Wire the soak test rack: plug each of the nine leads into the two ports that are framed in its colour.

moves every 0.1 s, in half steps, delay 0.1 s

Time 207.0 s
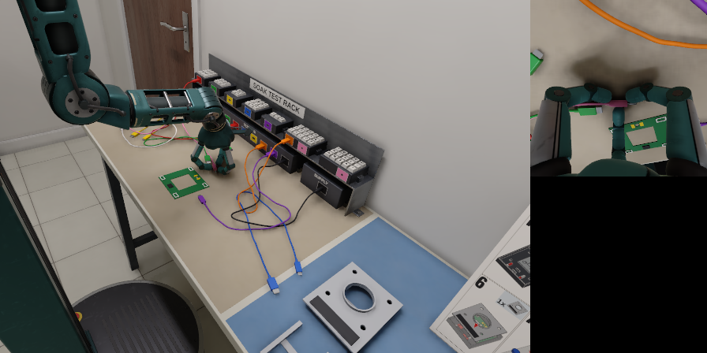C536 R478636441500600500475500403022t500481636i517510636m483510636e423560386

Rt500504500i496498500m504498500
Rt500504500i496498500m504498500
Ri496498500m500500501
Rt500499500i499499499m502499499
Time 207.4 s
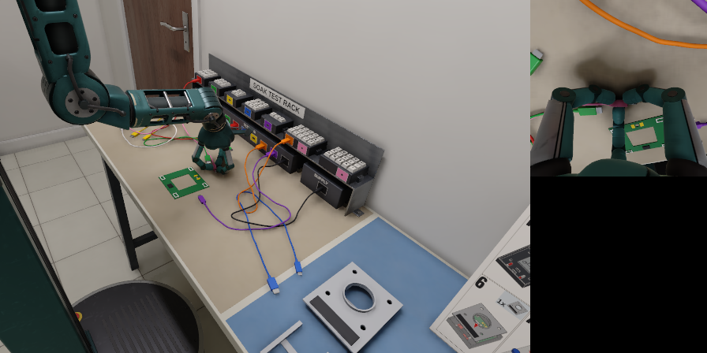C536 R478636441500600500475500403014t500486636i513508637m486508637e423560386

Rt500501498i497498497m505497496
Rt500503497i495497496m508496495
Rm507496495
Rt500504498i495497497m508495495
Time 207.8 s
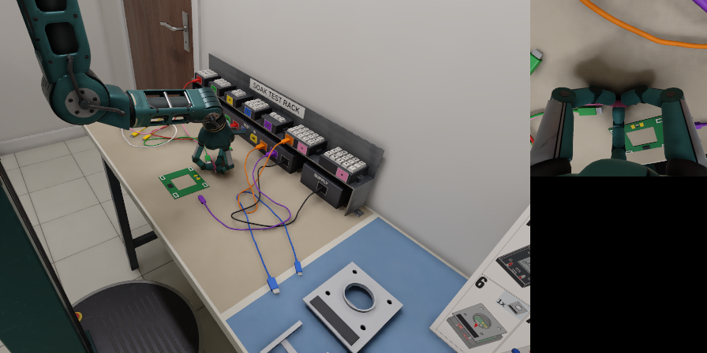C536 R478637441500600500475500403011t500486635i511507635m487507636e423560386

R500492500
R500484500i495497497m507496496
R500480500
R499480499
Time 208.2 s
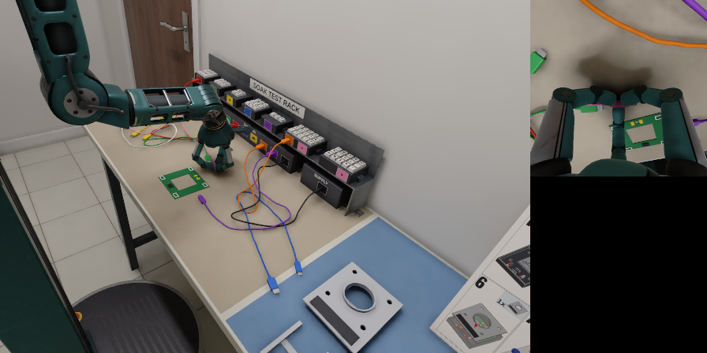C536 R478634441500600500475500403010t500487635i511506635m487507636e422560385

R499482499
R500486500
hold
R500498500
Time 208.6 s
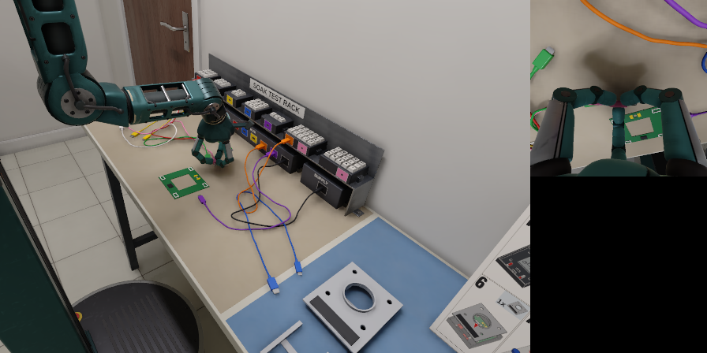C536 R477631441500600500475500403010t500487635i510506635m487508636e422560385

hold
hold
R504500501500488500500
R509502503500474500500
R513502504500464500500
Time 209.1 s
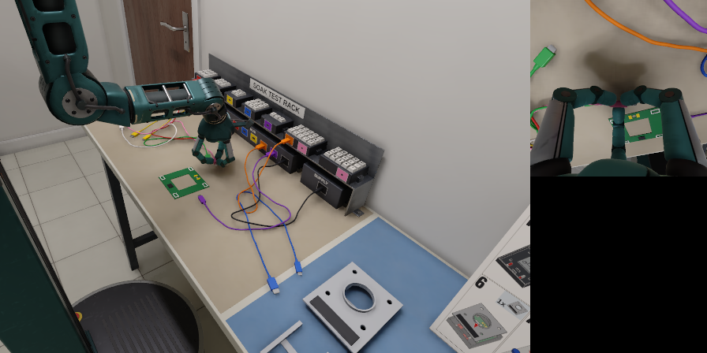C536 R478631441500600500481500402010t500487635i510506635m487508636e422560385

R516502504500456500500
R517502502501452501500
R518502504501452501500
R518502504500452500500
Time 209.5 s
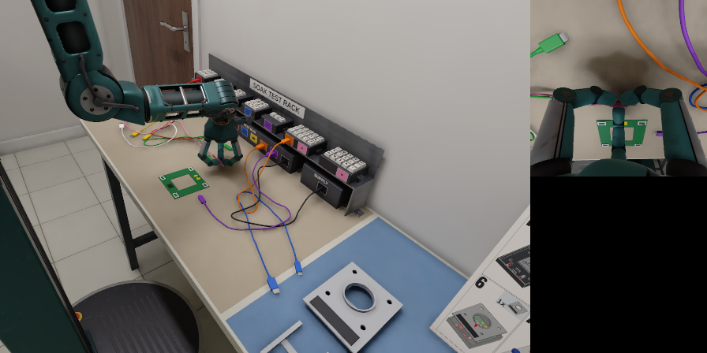C536 R481631442500600500514500401010t500487635i510506635m487508636e428560389

R517502502500452500500
R517502502500452500500
R517504502500454500500
R511508503500462500500
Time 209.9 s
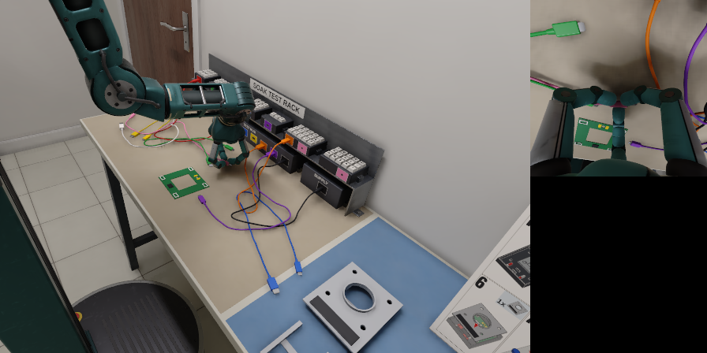C536 R485632442500600500548500412010t500487635i510506635m487508636e437558394

R509512503500474500500
R504518501499486501500
R501520499
R499514499500500500500t500503498i495497496m508495495
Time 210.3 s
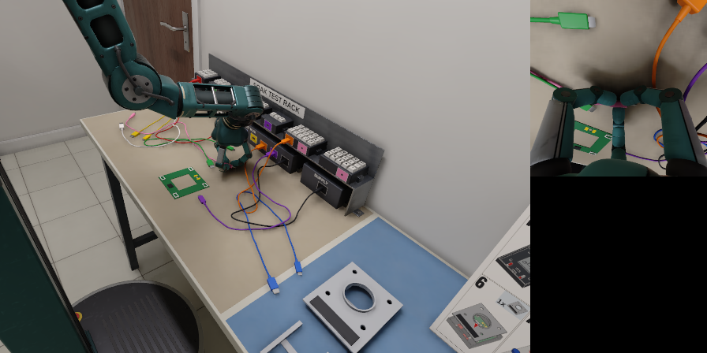C536 R486635443499600500562500422010t500487635i510506635m487508636e443557398

hold
hold
hold
Ri496498497m507496496
Rt500498500i501500499m502499498
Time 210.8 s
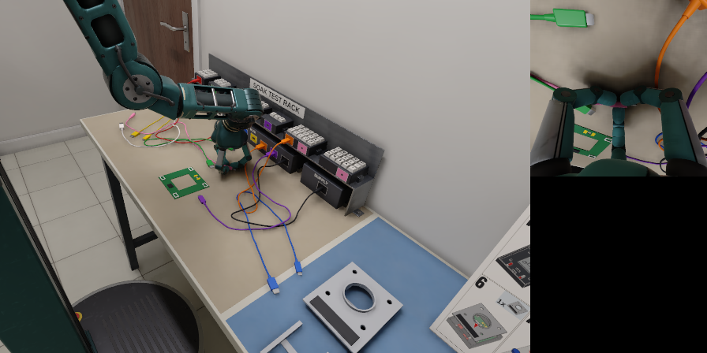C536 R486636443500600500562500422010t500487635i510506635m487508636e444557398

Rt500494501i506503501m497502500
Rt500492501i507504501m496503500
Rt500493501i507504501m495503500
Rt500497501i504502501m497502500
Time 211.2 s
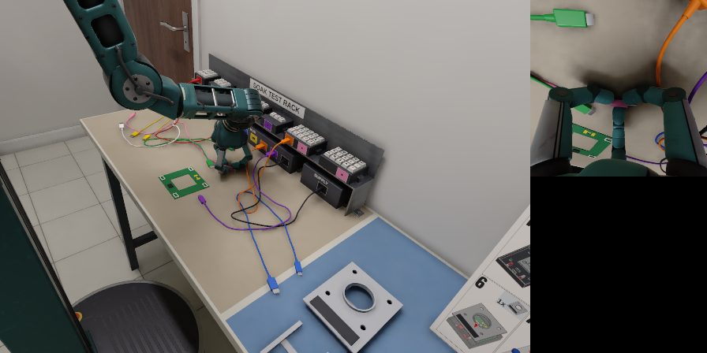C536 R486636443500600500562500422019t500482636i515508636m485509636e444557398

hold
hold
R501498501
R501494501m501500500
R496484502498504493500
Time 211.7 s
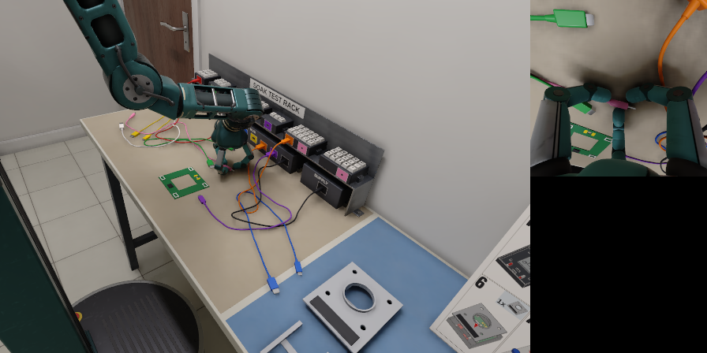C536 R486636443500600500562500422026t500479637i518510636m482511636e444557398

R487470502497514483500
R477468503497524475500
R469480503496532466500
R468490505495536459500
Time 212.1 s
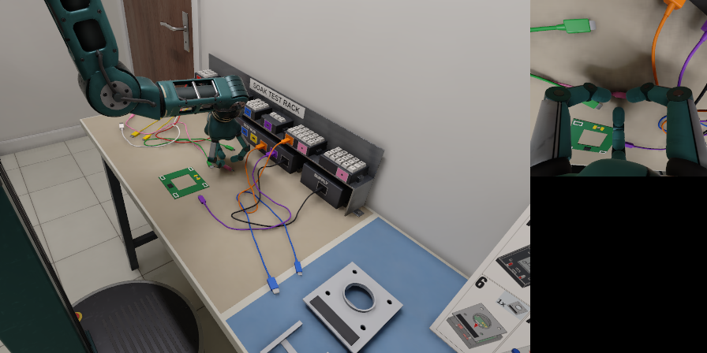C536 R484631443514599497551490414025t500479637i518510636m482510636e434559394

R468494505495536456500
R470494508496534460500
R475496506498530468500
R480498506498524473500
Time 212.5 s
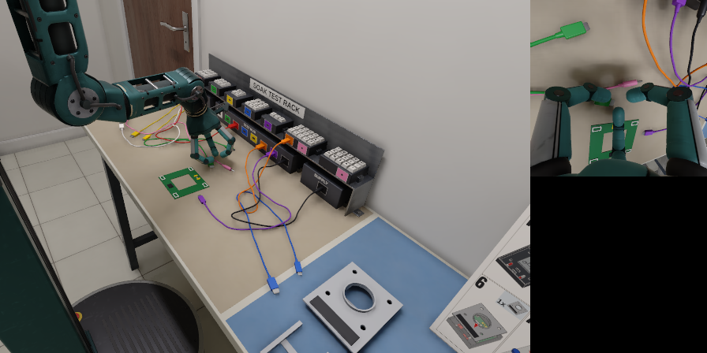C536 R478629444540590486522476405025t500479637i518511636m482510636e421560384

R485498505498518479500
R490498502498512487500
hold
hold
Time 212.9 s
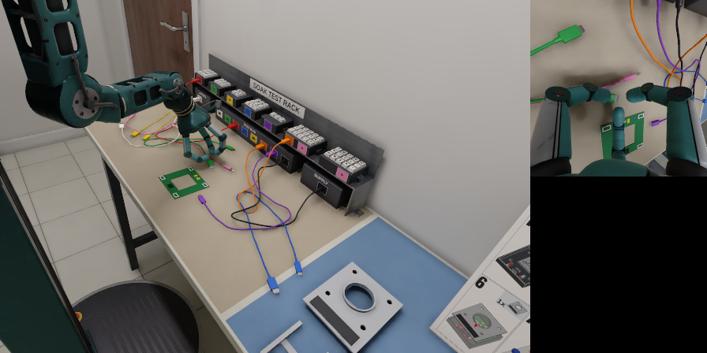C536 R475628445550584480507473404025t500479637i518511636m482510636e421560381

hold
R510504498501502499500t500502500i498499500m501499500
R520510497501504499500t500503499i497498499m503498499
R531514494500506500500t500502500i498499500m501499500
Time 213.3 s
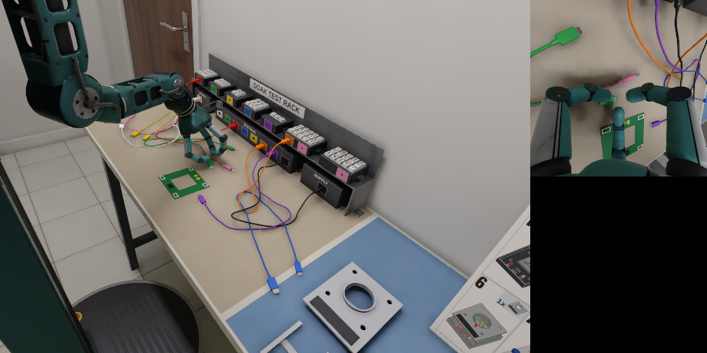C536 R477629445550584480506473404023t500480637i517510636m483510636e421560381

R538516492501508501500t500501500i499499500
R538516492501508501500t500502498i497498498m503498498
R531514494500506500500t500500499i499500500m501500500
R517516497t500502499i497498499m503498499
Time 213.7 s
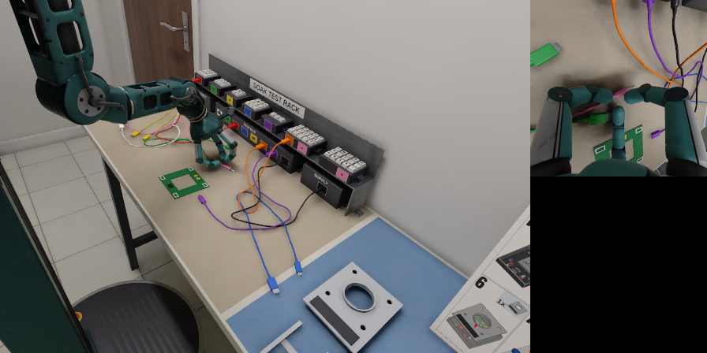C536 R484632443548585477501474403018t500482635i515508635m485509635e423560385

R506518500500504500500t500501501i500500501m500500501
R499512501500516500500t500501500i499499500m501499500
R494504503500530500500t500500501i501500501m499500501
R494502503500534500500m499501502
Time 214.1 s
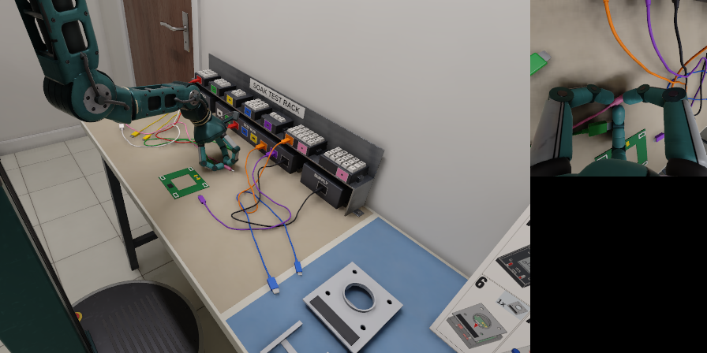C536 R485635443546584473493473404015t500484635i514508636m487507635e424560388

R496502502500532500500
Rt500500501m498501502
R500504500m497501502
hold
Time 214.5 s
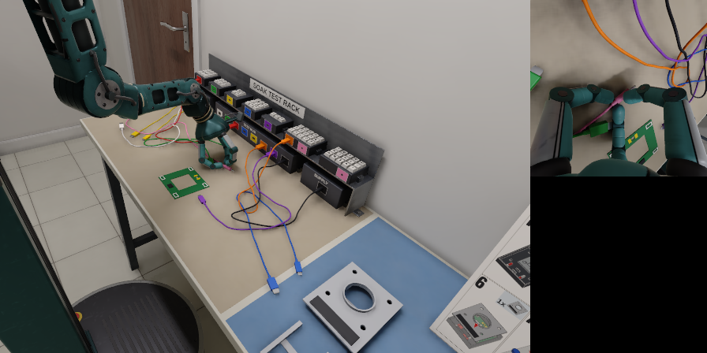C536 R485635443541585466476473407016t500483637i514508636m487508636e426560392

R499504499
Rm497502502
hold
Rt500503500i498499500m501500501
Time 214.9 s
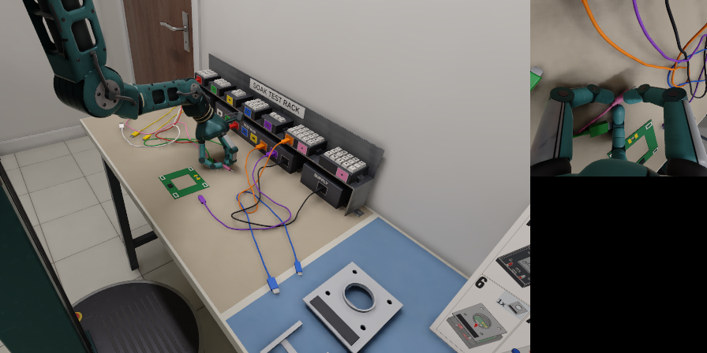C536 R485635443541585466476474406016t500484637i514508636m486508636e426560392

Rt500505500i496498500m503498501
R499506499m504498500
Rt500505500i496498500m504498500
Rt500505500i496498500m504498500
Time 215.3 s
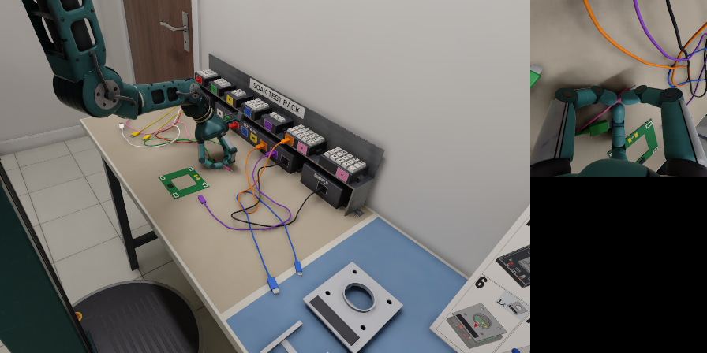C536 R484635443540585466476473407008t500488637i511506636m489507636e426560392

Rt500505500i496498500m504498500
Rt500501498i498499499m502499498
Rt500502496i497498497m505497495
Rm506497495
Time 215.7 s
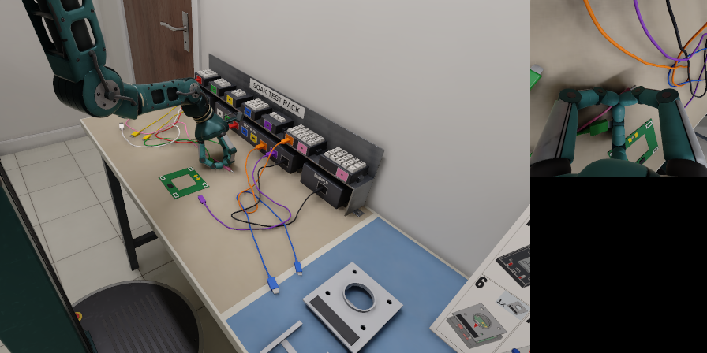C536 R484635443540585466476473407004t500491637i508505636m489506637e426560392

Rt500504497i498499499
Rm506496496
R501496499t500505497i498499500m507496495
R501488499t500506496i497499499m507495494
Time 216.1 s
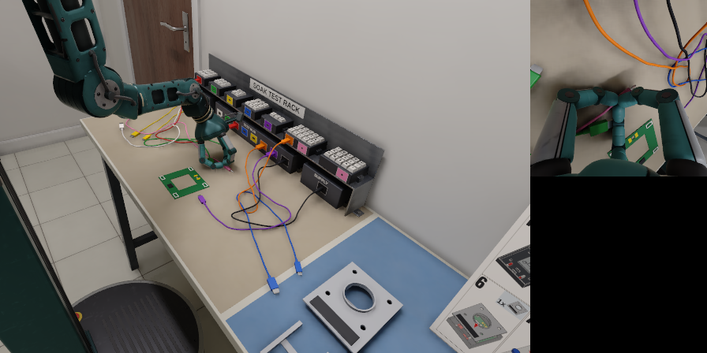C536 R484635443540585466476473407003t500490636i507504634m490506636e426560392

R501482499i494497497m508495495
R500476500i496497497
R499478499
R500484500t500506496
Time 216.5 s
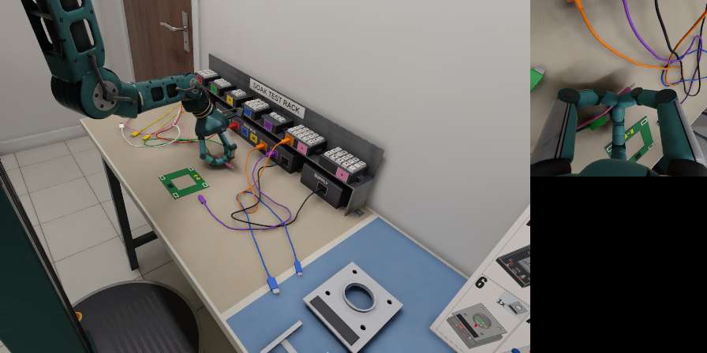C536 R485630443541585466476474407002t500491637i506503634m491505637e426560390

R500492500
hold
hold
R505492486
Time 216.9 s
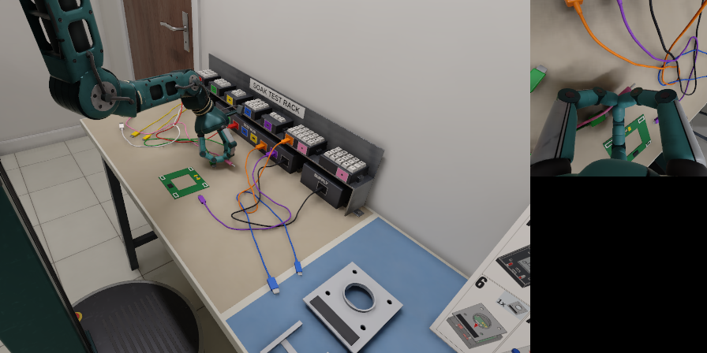C536 R485629442541585466476474407001t500491637i506503634m491505637e425560390

R512484467
R519480449500498500500
R523476442
R524474437
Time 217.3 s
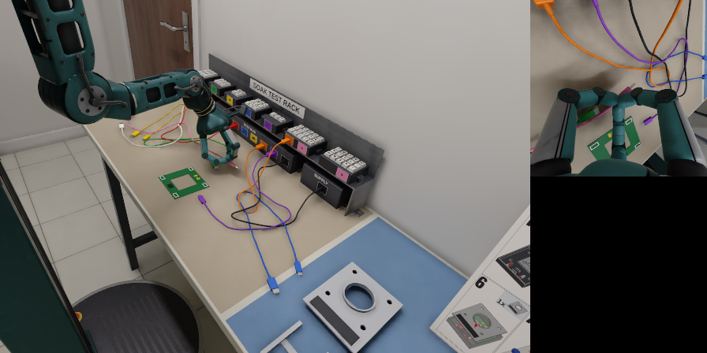C536 R487626435541585466477474406001t500491637i506503634m491505637e423560386

R526476436500500500500
R527478437500498500500
R528478439
R528480436
